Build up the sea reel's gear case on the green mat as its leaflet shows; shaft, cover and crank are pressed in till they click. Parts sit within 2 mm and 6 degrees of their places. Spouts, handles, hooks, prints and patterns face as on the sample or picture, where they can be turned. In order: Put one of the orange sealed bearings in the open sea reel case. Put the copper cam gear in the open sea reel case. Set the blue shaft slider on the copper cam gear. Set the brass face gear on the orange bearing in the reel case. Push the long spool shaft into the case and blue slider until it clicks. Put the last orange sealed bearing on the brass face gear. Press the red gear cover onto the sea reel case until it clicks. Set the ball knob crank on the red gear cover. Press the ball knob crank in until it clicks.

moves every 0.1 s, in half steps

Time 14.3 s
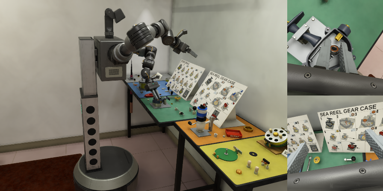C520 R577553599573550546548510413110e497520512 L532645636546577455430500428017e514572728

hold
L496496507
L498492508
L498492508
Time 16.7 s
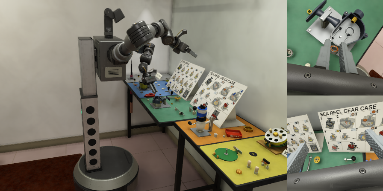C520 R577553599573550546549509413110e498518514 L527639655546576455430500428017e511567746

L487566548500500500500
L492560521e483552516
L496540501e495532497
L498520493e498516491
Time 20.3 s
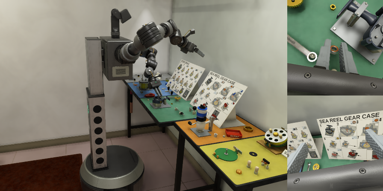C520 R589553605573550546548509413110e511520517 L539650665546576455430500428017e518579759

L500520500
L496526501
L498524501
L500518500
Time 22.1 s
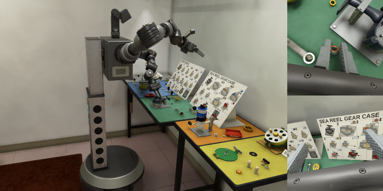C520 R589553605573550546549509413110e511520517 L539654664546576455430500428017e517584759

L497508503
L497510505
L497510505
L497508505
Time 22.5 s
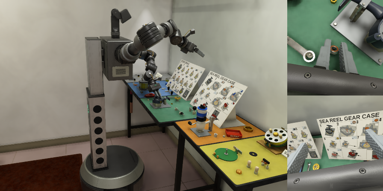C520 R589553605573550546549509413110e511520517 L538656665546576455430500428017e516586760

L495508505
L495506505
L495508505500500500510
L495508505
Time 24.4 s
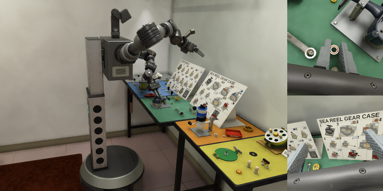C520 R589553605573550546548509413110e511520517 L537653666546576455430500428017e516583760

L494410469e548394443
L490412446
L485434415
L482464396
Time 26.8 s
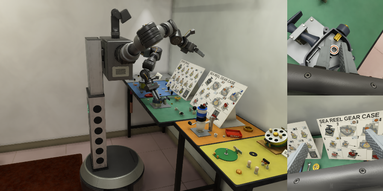C520 R589553605573550546548509413110e511520517 L532646635547575454430499428017e528573722

L499510502
L500510500
L498510499
L500508500
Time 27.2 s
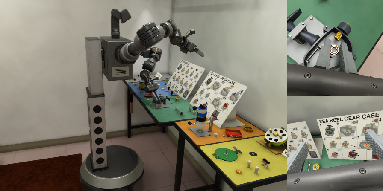C520 R589553605573550546549509413110e511520517 L532648635547575453430499428017e527575723

hold
hold
L500502500
L500500500500500500510
L500500500500500500505
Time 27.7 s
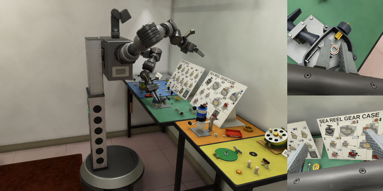C520 R589553605573550546549509413110e511520517 L532648635548574453430499428017e527575723

hold
hold
L498496499
L500484500e504476493
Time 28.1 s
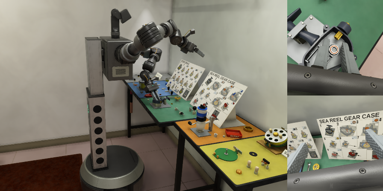C520 R589553605573550546548509413110e511520517 L532648635548574453430499428022e527575723

L499470502500500500493e508464494
L502444517500498500500
L503428536500494500500
L508432572500486500500
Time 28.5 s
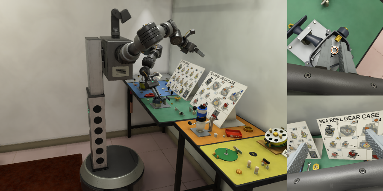C520 R589553604573550546549509413110e511520517 L532641637548574453431499428015e529565723

L510452602501480498500
L513468623501476498500
L513474630501476498500e488444576
L513476630501476498500
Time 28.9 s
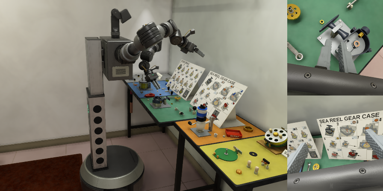C520 R589553605573550546549509413110e511520517 L534631659555574461442500418015e528554735

L513476630501474498500
L513476630501474498500
L513476630501474498500
L513478630501476498500
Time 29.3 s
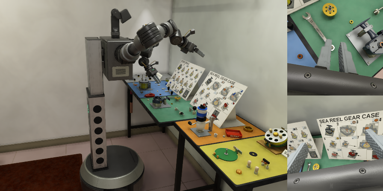C520 R589553604573550546549509413110e511520517 L536626681561573469455500411015e522546753

L513476630499476498500
L511476629498476499500e426488629
L511476631501474498500e414480622
L511476631501474498500e403480617
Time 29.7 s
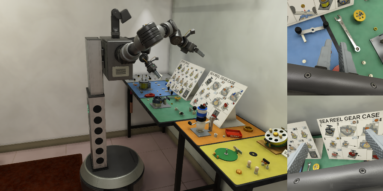C520 R589553605573550546549509413110e511520517 L539621708566572480471500404015e509543777

L512476627501476498500
L512474627501476498500
L511474629501476498500
L511476623499476498500
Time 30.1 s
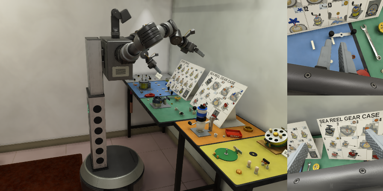C520 R589553605573550546549509413110e511520517 L541617733570571491487500401015e487544797

L509480608499480498500
L508484581501484498500
L505490553500490500500
L503494526500494500500
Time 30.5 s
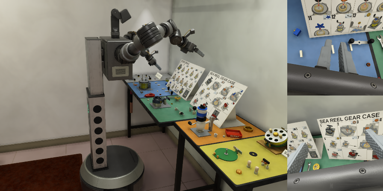C520 R589553605573550546549509413110e511520517 L542613749571571498498500400015e471546807

hold
L500500500
hold
hold
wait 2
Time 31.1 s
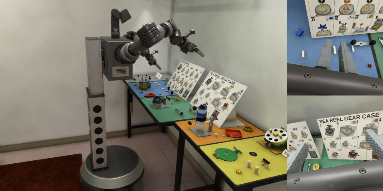C520 R589553605573550546549509413110e511520517 L542613751571571499499500400015e470546807

B500500496
B500500490
B500500482
B500500475
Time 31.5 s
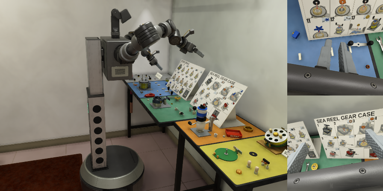C520 R588553601574550544546509412110e507520516 L545613748571571497497500400015e474547806

R499500498 B500500467
L500500498 B500500460
R498500498 B500500453
L500500498 B500500448
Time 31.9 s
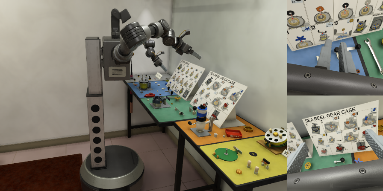C520 R581553585579550536536509407110e492520509 L555613736570571490486500401015e491547801

B500500442
L500498498 B500500436
R498498498 B500500430
B500500426
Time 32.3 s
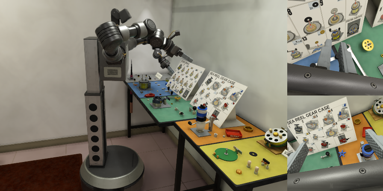C520 R567553560584550521519509402110e465521502 L568613713567571477468500405015e517546789

L500500498 B500500423
B500500420
R500500500 B500500416
B500500413
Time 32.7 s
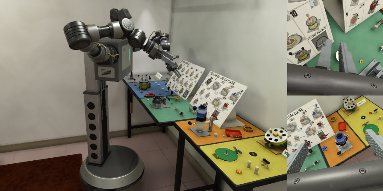C520 R539553531586550499494509401110e430521499 L579613678559571461445500417015e546546768

B500500411
B500500410
B500500410
R498500501 L500500500500502500500 B500500411
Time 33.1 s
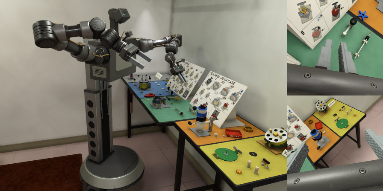C520 R504553509583550477469509406110e391521507 L581613642547571447426500433015e571546737

B500500411
B500500413
B500500417
B500500419
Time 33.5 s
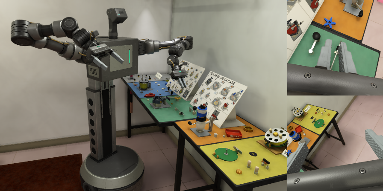C520 R467553498575550458447509416110e357521523 L574613607532571437411500454015e588547702

B500500421
B500500426
L500498503 B500500431
R502498501 B500500436
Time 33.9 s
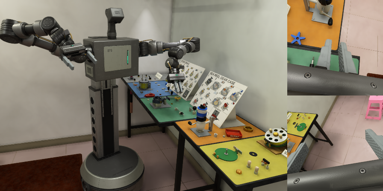C520 R434553495565550443430509429110e331521544 L561613580518571432404500474015e595547669

B500500441
B500500447
B499500451
R500500500 B499500459
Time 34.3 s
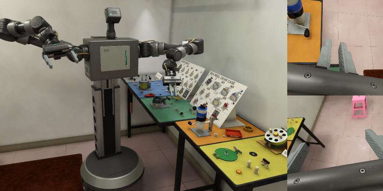C520 R411553497556550434421509440110e316521561 L550613563508571430401500488015e596547645

R502500501 B499500466
L501500503500498500500 B499500475
B499500482
R504500499 L503500503 B500500490
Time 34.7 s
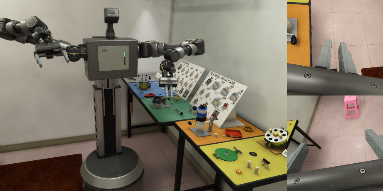C520 R401553500551550430417509446110e309521572 L543613556504571429400500494015e595546633

B502500496
B507500500
B516500501
B526500501
